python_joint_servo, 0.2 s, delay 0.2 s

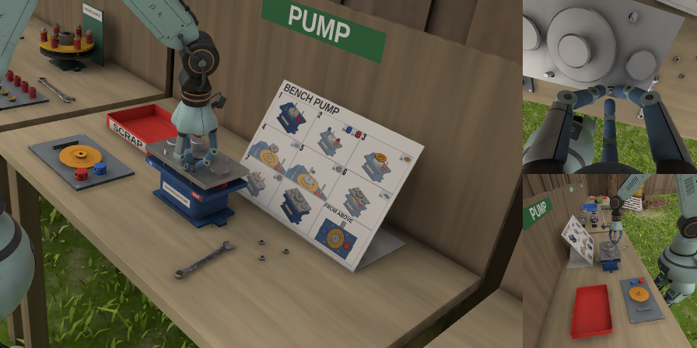R joints 21 13 116 11 42 76, 398 -134 150, 6 6 -100, -25 -96 -7, 15, tips 0 -15 146, 13 8 147, -14 7 146. Torso joints 287. Base. Camera -324 -1022 758, 64 60 -48, 73 -68 12
arm.servo_j([0.368, 0.232, 2.028, 0.185, 0.735, 1.327])
arm.gripper.move(0.015)
arm.move_thumb(0.000, -0.015, 0.146)
arm.move_index(0.013, 0.008, 0.147)
arm.move_middle(-0.014, 0.007, 0.146)
torso.move(0.287)
base.move(0.000, 0.000, 0.000)

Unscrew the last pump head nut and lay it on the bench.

arm.servo_j([0.368, 0.240, 2.034, 0.188, 0.718, 2.150])
